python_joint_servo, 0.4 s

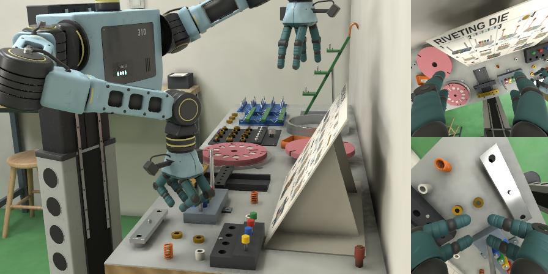R joints 85 54 -105 119 -103 75 81, 394 -186 871, 0 0 -100, -97 25 0, 22, tips 19 -19 108, 19 19 108, -19 18 108, -19 -19 108. L joints 120 32 -103 82 -66 97 -41, 508 150 1150, 0 0 -100, 0 -100 0, 112, tips 19 66 131, 19 -66 131, -19 -66 131, -19 66 131. Torso joints 714. Base. Camera 1009 -1029 1302, -53 81 -25, 84 54 -4
right.servo_j([1.477, 0.945, -1.832, 2.075, -1.789, 1.307, 1.417])
right.gripper.move(0.022)
right.move_thumb(0.019, -0.019, 0.108)
right.move_index(0.019, 0.019, 0.108)
right.move_middle(-0.019, 0.018, 0.108)
right.move_ring(-0.019, -0.019, 0.108)
left.servo_j([2.094, 0.559, -1.791, 1.428, -1.146, 1.700, -0.723])
left.gripper.move(0.112)
left.move_thumb(0.019, 0.066, 0.131)
left.move_index(0.019, -0.066, 0.131)
left.move_middle(-0.019, -0.066, 0.131)
left.move_ring(-0.019, 0.066, 0.131)
torso.move(0.714)
base.move(0.000, 0.000, 0.000)

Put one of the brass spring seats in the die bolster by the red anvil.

right.servo_j([1.443, 0.954, -1.848, 2.057, -1.831, 1.266, 1.426])
right.gripper.move(0.024)
right.move_thumb(0.019, -0.020, 0.109)
right.move_index(0.019, 0.020, 0.109)
right.move_middle(-0.019, 0.020, 0.110)
right.move_ring(-0.019, -0.021, 0.109)
